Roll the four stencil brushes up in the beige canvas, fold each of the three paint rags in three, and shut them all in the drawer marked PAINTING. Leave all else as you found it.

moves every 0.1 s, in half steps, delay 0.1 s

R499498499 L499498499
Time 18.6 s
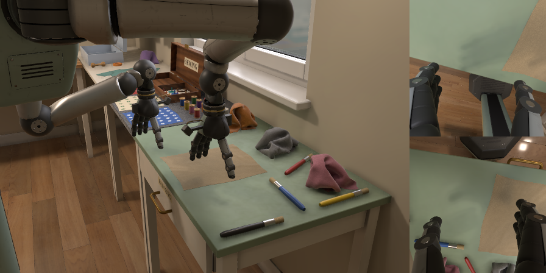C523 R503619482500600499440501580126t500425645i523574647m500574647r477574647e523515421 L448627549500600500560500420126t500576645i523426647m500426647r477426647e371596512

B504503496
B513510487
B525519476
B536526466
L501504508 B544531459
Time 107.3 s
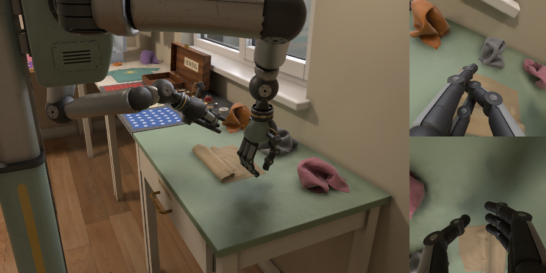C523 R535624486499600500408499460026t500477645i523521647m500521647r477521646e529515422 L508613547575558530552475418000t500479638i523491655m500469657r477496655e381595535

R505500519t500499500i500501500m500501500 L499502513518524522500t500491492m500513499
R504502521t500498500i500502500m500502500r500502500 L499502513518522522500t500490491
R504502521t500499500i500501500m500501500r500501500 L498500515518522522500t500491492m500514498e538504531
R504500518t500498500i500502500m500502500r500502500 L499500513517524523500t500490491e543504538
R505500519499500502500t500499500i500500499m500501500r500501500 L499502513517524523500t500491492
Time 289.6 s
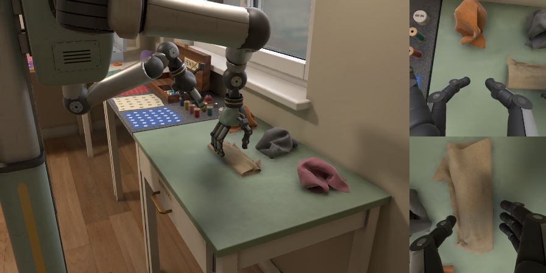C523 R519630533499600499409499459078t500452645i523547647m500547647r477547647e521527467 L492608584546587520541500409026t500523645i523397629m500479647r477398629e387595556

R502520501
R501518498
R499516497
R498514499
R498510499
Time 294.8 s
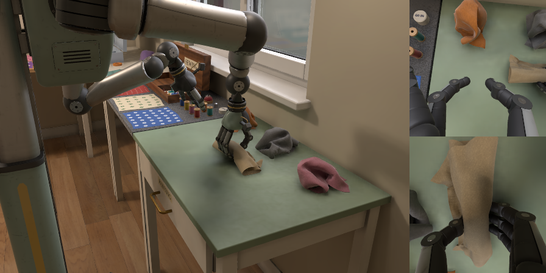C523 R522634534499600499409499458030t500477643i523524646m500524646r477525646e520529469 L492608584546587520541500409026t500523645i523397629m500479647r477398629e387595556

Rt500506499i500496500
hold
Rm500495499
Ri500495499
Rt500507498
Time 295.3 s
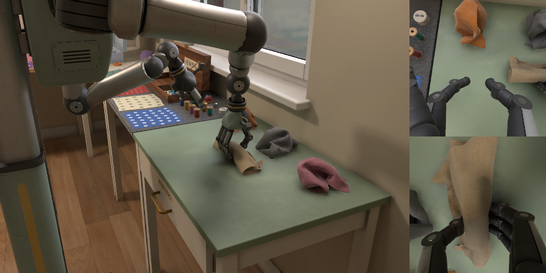C523 R522634534499600499409499458029t500477644i523524647m500524646r477524646e520529469 L492608584546587520541500409026t500523645i523397629m500479647r477398629e387595556

Rr500495499
hold
hold
hold
Rt500503500i500497500m500497500r500497500
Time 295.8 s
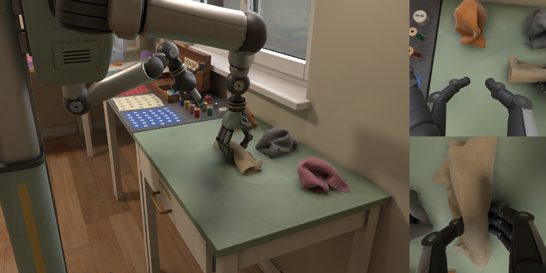C523 R522634534499600499409499458029t500477644i523523646m500524646r477524646e520529469 L492608584546587520541500409026t500523645i523397629m500479647r477398629e387595556

Rt500502500r500498500
R498500499t500503500i500498500m500498500r500498500
Rt500504499i500497499m500497499r500497499
Rt500505499i500497499m500496499r500496499
Rt500506499i500496499
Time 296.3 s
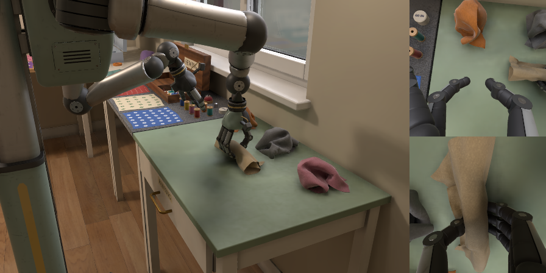C523 R522634534499600499409499459024t500479643i523521646m500521646r477521646e520529469 L492608584546587520541500409026t500523645i523397629m500479647r477398629e387595556

Rt500505499
hold
Rt500501500m500498500r500498500
Rt500499501i500500501m500499501r500499501
Rt500498502m500500501r500500501
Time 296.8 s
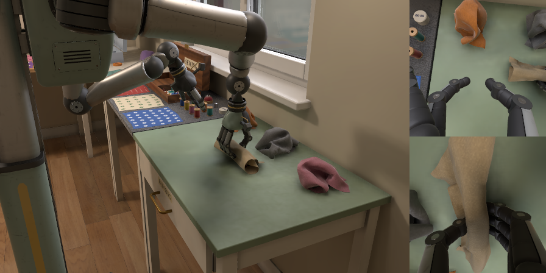C523 R522634534499600499409499459017t500484643i523518646m500518645r477519645e520529469 L492609584546587520541500409026t500523645i523397629m500479647r477398629e387595556

hold
Rt500498501
Rm500499500
hold
hold
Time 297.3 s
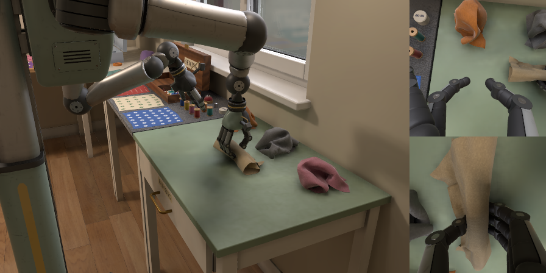C523 R522634534499600499409499459019t500481644i523518647m500518646r477519646e520529469 L492608584546587520541500409026t500523645i523397629m500479647r477398629e387595556

hold
R499502497
Rt500499500m500501500
R498504496t500496501i500503500m500504500r500503500
Rt500497501m500503500r500502500
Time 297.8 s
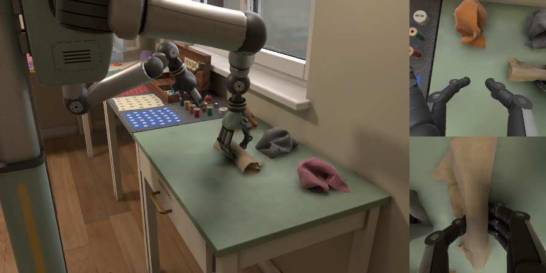C523 R522634534499600500409499459019t500481644i523518647m500518646r477519646e520529469 L492608584546587520541500409026t500523645i523397629m500479647r477398629e387595556

R498506496t500494501i500506500m500506500r500505500
Rt500496501i500502500m500502500r500502500
R498508496t500492501i500505500m500504500r500505500
R498508496t500494501i500502500m500501500r500502500
Rt500492500i500505500m500505500r500505500
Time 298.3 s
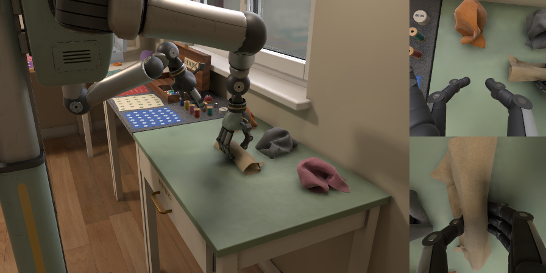C523 R522635534499600500409499459030t500476645i523523647m500523646r477523646e520529469 L492608584546587520541500409026t500523645i523397629m500479647r477398629e387595556

R498500499t500489500i500507500m500507500r500507500
Rt500494500
Rt500498500
hold
Rt500499500i500503500m500503500r500502500
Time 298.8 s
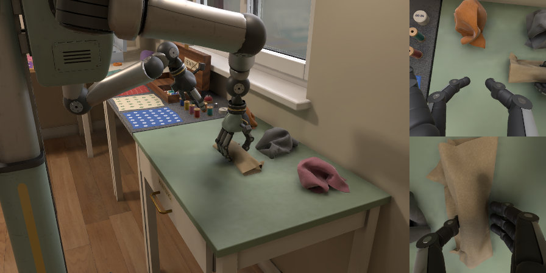C523 R522636534499600499409499459047t500466645i523530647m500530646r477530646e520530469 L492608584546587520541500409026t500523645i523397629m500479647r477398629e387595556

Rt500499500r500502500
hold
Rt500498500i500503500m500503500r500503500
Rt500498500
hold
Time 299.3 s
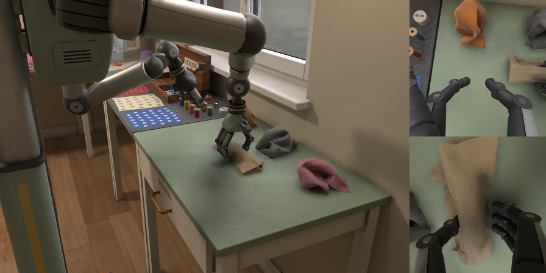C523 R522636534499600499409499459050t500465645i523533647m500533646r477533646e520530469 L492608584546587520541500409026t500523645i523397629m500479647r477398629e387595556

hold
Rt500497500i500502500m500503500r500503500
Ri500502500
hold
hold
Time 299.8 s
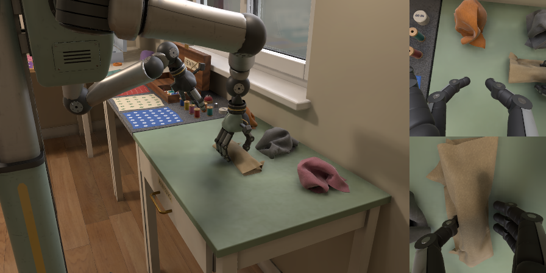C523 R522636534499600499409499459056t500463645i523536647m500536646r477536646e520530469 L492608584546587520541500409026t500523645i523397629m500479647r477398629e387595556

R498496499t500497500i500503500m500502500r500503500
Rm500502500
Rr500502500
hold
hold
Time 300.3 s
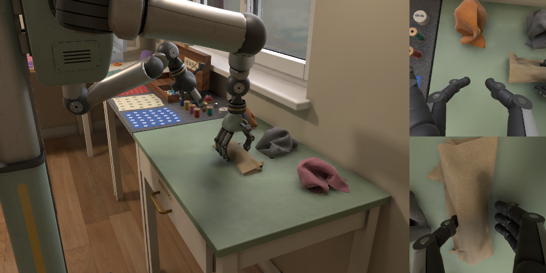C523 R522636534499600499409499459061t500460645i523538647m500538646r477539646e520530469 L492608584546587520541500409026t500523645i523397629m500479647r477398629e387595556

R499490497
R499480497t500499500i500501500m500502500r500501500
R499470497
R499462497t500498500i500502500r500502500
R499460497
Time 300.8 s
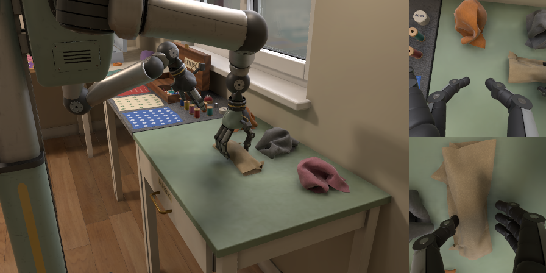C523 R522632534499600499409499459063t500459645i523539647m500539646r477539646e521528469 L492608584546587520541500409026t500523645i523397629m500479647r477398629e387595556

R501462494m500501500
R506464490500494500500
R509468484500488500500
R514472480500478500500
R518476476500470500500
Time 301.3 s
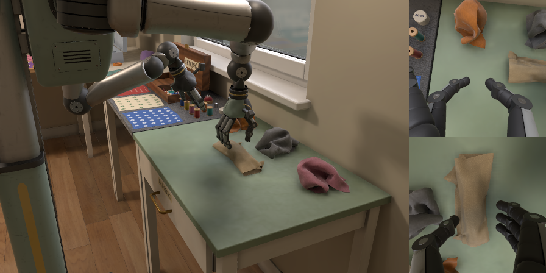C523 R523622532499600499411499455065t500458645i523540647m500540646r477540646e523522465 L492608584546587520541500409026t500523645i523397629m500479647r477398629e387595556

R521480471500466500500
R522482469501464498500
R523484467501464498500
R523482467500464500500
R524482465500464500500e508470474
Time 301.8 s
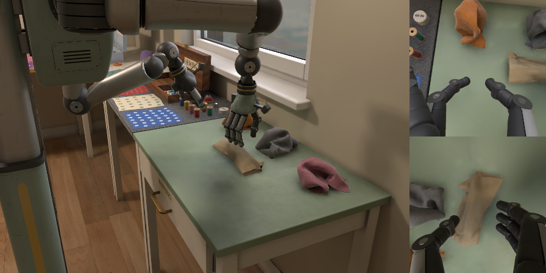C523 R529617525500600500429499429065t500458645i523540647m500540646r477541646e526516458 L492608584546587520541500409026t500523645i523397629m500479647r477398629e387595556

R526482466501466498500
R525484468501466498500
R522484469500466500500
R519486474500472500500
R511490481500480500500
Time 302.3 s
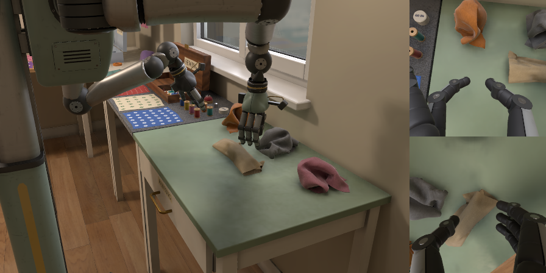C523 R536613516500600500456500410065t500458645i523540647m500540646r477541646e528509451 L492608583546587520541500409026t500523645i523397629m500479647r477398629e387595555

R506494490501490498500
hold
R498498499500500500500
hold
Ri500501500r500501500
Rt500495501i500509501m500505501r500510501
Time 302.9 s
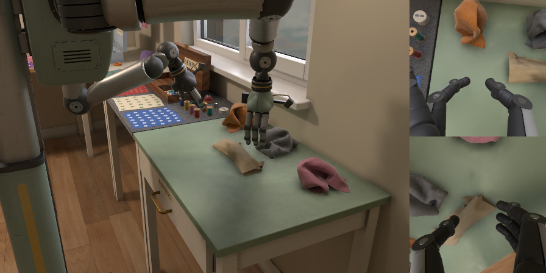C523 R538612514500600500465500406065t500458645i523540647m500540646r477541646e529508448 L492608583546587520541500409026t500523645i523397629m500479647r477398629e387595555

Rt500487503i500526500m500516503r500529500
Rt500474502i500542495m500526502r500544494
Rt500471499i500546487m500527499r500549484
Ri500533486m500519498r500529488
Ri500520488m500510498r500515491
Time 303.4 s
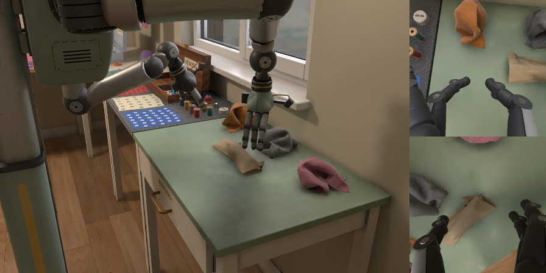C523 R538612514500600500465500406117t500433647i523586641m500567648r477589639e529508448 L492608583546587520541500409026t500523645i523397629m500479647r477398629e387595555

Rt500494498i500513491r500510492
Rt500497499i500507494
Rt500500499i500504497m500498499
R500500500500494500500t500502501m500497501r500502499 L506502494499500502500
R499502502500490500500t500505502i500499500m500492503r500496503 L515504490500502504500
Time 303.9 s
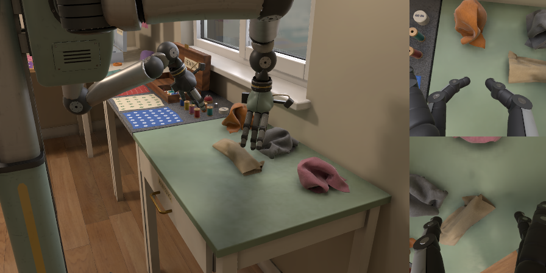C523 R538612514500600500465500406126t500426645i523600631m500572647r477602629e529508448 L492609583545587520541500409026t500523645i523397629m500479647r477398629e387595555

R500506504500484500500t500502500i500502498m500499500r500499500 L524508486498504508500
R501508507500480500500t500505499m500496499r500501499 L530510483497504510500
R502508508501478498500t500507499m500495498 L534512480497506510500
R502508508501478498500t500509499m500492499 L533510482497506510500
R501508507500476500500t500509499m500490499 L532510479496504511500
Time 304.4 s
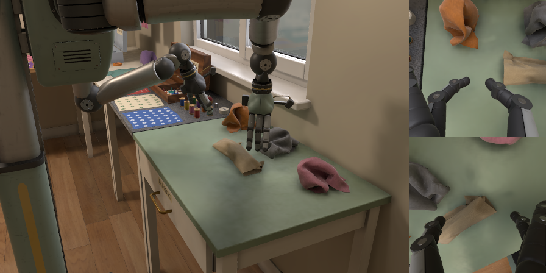C523 R539614516500600500482500402114t500433646i523599632m500565647r477600632e528508451 L500612579539591517538501407026t500523645i523397629m500479647r477398629e396594560

R501508507502476501500t500508499m500490499r500502498 L532512479496504511500
R502508508503478499500t500507500m500489500 L533512482497506510500
R502508508501478498500t500506500m500490500 L534512480497506510500
R500508509500478500500t500507500m500489500 L534512480497504510500
R500508509500478500500t500507500m500494500 L531512481499504511500
